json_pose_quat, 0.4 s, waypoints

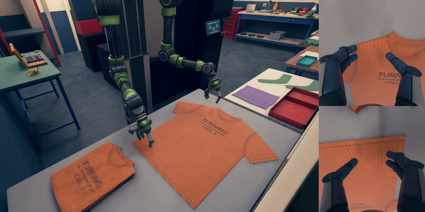R 453 -313 80, 0 0 -100, -100 0 0, 66, tips 0 -42 146, 12 40 146, -12 40 146. L 448 302 81, 0 0 -100, 100 -1 0, 66, tips 0 42 145, 12 -41 147, -12 -41 147. Base. Camera 1000 -645 762, -64 51 -58, 64 77 -3
{"right": {"position": [0.453, -0.313, 0.080], "rotation": [0.001, -0.707, 0.707, 0.002], "gripper": 0.066, "thumb": [0.000, -0.042, 0.146], "index": [0.012, 0.040, 0.146], "middle": [-0.012, 0.040, 0.146]}, "left": {"position": [0.448, 0.302, 0.081], "rotation": [0.000, -0.710, -0.704, -0.002], "gripper": 0.066, "thumb": [0.000, 0.042, 0.145], "index": [0.012, -0.041, 0.147], "middle": [-0.012, -0.041, 0.147]}, "base": [0.000, 0.000, 0.000]}

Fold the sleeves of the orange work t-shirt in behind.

{"right": {"position": [0.453, -0.314, 0.050], "thumb": [0.000, -0.041, 0.146], "index": [0.012, 0.039, 0.146], "middle": [-0.012, 0.039, 0.146]}, "left": {"position": [0.448, 0.300, 0.050], "rotation": [0.000, -0.709, -0.706, -0.002], "thumb": [0.000, 0.040, 0.145], "index": [0.012, -0.040, 0.147], "middle": [-0.012, -0.040, 0.147]}}
